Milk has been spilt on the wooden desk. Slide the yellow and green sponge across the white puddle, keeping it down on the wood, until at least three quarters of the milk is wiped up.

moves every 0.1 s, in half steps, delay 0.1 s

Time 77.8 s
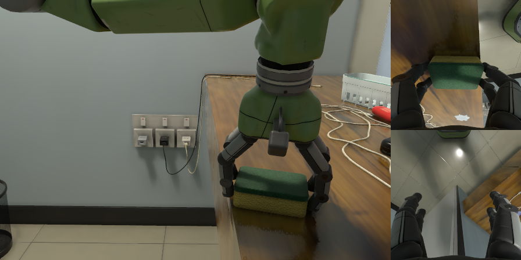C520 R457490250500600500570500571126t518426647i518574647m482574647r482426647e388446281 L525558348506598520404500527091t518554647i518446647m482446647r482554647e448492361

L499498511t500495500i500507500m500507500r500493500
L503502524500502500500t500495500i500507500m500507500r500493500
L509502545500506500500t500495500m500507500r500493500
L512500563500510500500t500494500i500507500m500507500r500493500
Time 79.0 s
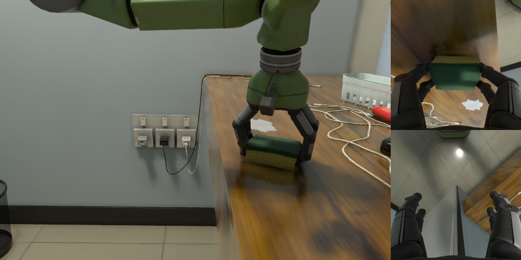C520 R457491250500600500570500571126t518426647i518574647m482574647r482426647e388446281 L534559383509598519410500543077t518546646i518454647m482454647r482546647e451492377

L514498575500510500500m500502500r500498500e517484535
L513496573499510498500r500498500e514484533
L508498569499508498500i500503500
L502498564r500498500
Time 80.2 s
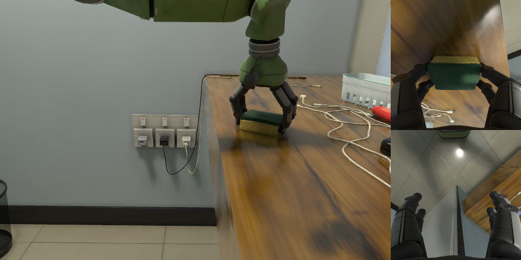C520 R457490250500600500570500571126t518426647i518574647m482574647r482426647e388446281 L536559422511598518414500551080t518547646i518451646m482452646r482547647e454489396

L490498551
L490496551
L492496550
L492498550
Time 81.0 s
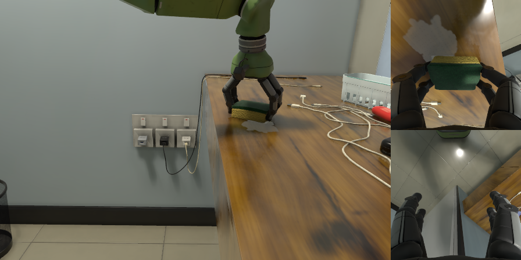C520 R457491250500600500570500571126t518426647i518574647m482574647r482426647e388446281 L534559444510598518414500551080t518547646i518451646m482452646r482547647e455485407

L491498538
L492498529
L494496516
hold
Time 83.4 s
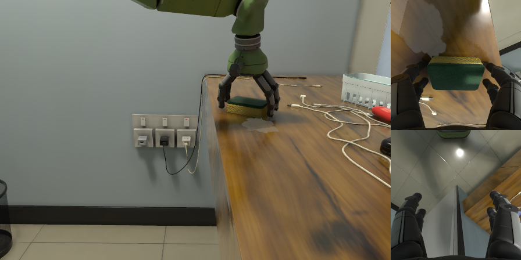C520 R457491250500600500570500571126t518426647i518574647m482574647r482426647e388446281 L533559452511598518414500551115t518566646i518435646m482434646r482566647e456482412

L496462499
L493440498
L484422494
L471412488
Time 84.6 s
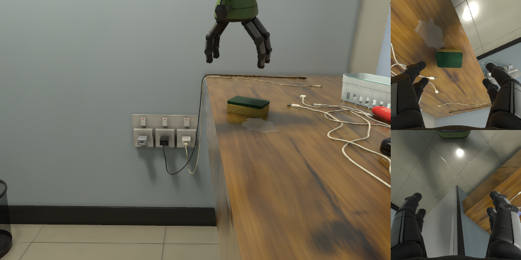C520 R457491250500600500570500571126t518426647i518574647m482574647r482426647e388446281 L524529448511598518414500551115t518566646i518434646m482434646r482566647e446481408

hold
hold
hold
hold
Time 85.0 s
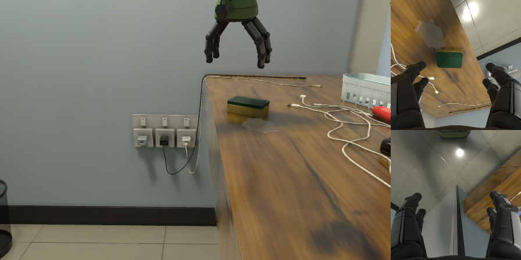C520 R457491250500600500570500571126t518426647i518574647m482574647r482426647e388446281 L524529447511598518414500551115t518566646i518434646m482434646r482566647e446481408

hold
hold
hold
hold
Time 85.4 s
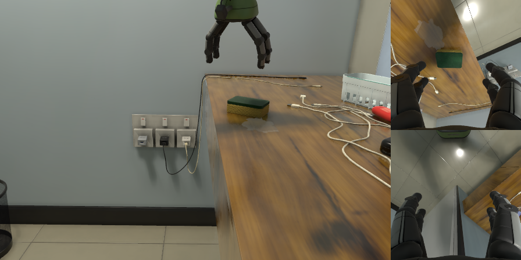C520 R457491250500600500570500571126t518426647i518574647m482574647r482426647e388446281 L524529447511598518414500551115t518566646i518434646m482434646r482566647e446481408

hold
hold
hold
hold
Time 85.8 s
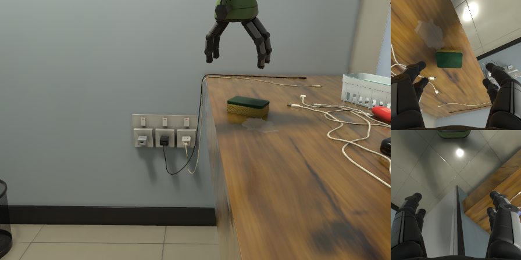C520 R457491250500600500570500571126t518426647i518574647m482574647r482426647e388446281 L524529447511598518414500551115t518566646i518434646m482434646r482566647e446481408

hold
hold
hold
hold
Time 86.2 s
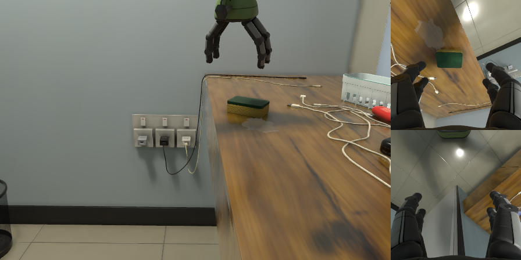C520 R457491250500600500570500571126t518426647i518574647m482574647r482426647e388446281 L524529447511598518414500551115t518566646i518434646m482434646r482566647e446481408

done
